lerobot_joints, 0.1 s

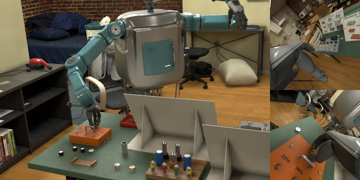R joints 22 59 -27 71 87 -105 -140, 300 -475 66, 0 0 -100, -73 69 0, 30, tips 15 25 124, 23 70 125, 7 70 126. L joints 82 58 -29 119 76 -115 45, 415 315 492, 0 0 -100, -100 0 0, 96, tips 15 12 123, 21 -106 124, 4 -106 125. Torso joints 389. Base. Camera 1996 -953 807, -88 37 -31, 41 91 -6
{"right_j1.pos": 22.2, "right_j2.pos": 59.2, "right_j3.pos": -26.6, "right_j4.pos": 71.2, "right_j5.pos": 86.9, "right_j6.pos": -105.0, "right_j7.pos": -139.9, "right_grip.pos": 31, "right_thumb_x.pos": 14.6, "right_thumb_y.pos": 24.6, "right_thumb_z.pos": 123.9, "right_index_x.pos": 23.5, "right_index_y.pos": 70.0, "right_index_z.pos": 125.2, "right_middle_x.pos": 6.7, "right_middle_y.pos": 69.6, "right_middle_z.pos": 125.5, "left_j1.pos": 81.6, "left_j2.pos": 58.2, "left_j3.pos": -28.6, "left_j4.pos": 119.3, "left_j5.pos": 75.9, "left_j6.pos": -115.1, "left_j7.pos": 44.6, "left_grip.pos": 100, "left_thumb_x.pos": 15.2, "left_thumb_y.pos": 12.0, "left_thumb_z.pos": 123.1, "left_index_x.pos": 21.2, "left_index_y.pos": -105.7, "left_index_z.pos": 124.2, "left_middle_x.pos": 4.1, "left_middle_y.pos": -106.2, "left_middle_z.pos": 125.3, "t1.pos": 388.9, "forward.pos": 0.0, "left.pos": 0.0, "turn_left.pos": 0.0}

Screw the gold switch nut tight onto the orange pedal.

{"right_j1.pos": 22.9, "right_j2.pos": 58.4, "right_j3.pos": -27.4, "right_j4.pos": 70.2, "right_j5.pos": 85.6, "right_j6.pos": -105.3, "right_j7.pos": -141.8, "right_grip.pos": 32, "right_thumb_x.pos": 14.7, "right_thumb_y.pos": 24.4, "right_thumb_z.pos": 123.9, "right_index_x.pos": 23.9, "right_index_y.pos": 69.6, "right_index_z.pos": 125.2, "right_middle_x.pos": 6.7, "right_middle_y.pos": 69.5, "right_middle_z.pos": 125.5, "left_j1.pos": 81.6, "left_j2.pos": 58.1, "left_j3.pos": -28.6, "left_j4.pos": 119.3, "left_j5.pos": 75.9, "left_j6.pos": -115.1, "left_j7.pos": 44.7, "left_grip.pos": 100, "left_thumb_x.pos": 15.2, "left_thumb_y.pos": 12.0, "left_thumb_z.pos": 123.1, "left_index_x.pos": 21.2, "left_index_y.pos": -105.7, "left_index_z.pos": 124.2, "left_middle_x.pos": 4.1, "left_middle_y.pos": -106.2, "left_middle_z.pos": 125.3, "t1.pos": 388.9, "forward.pos": 0.1, "left.pos": 0.0, "turn_left.pos": 0.0}
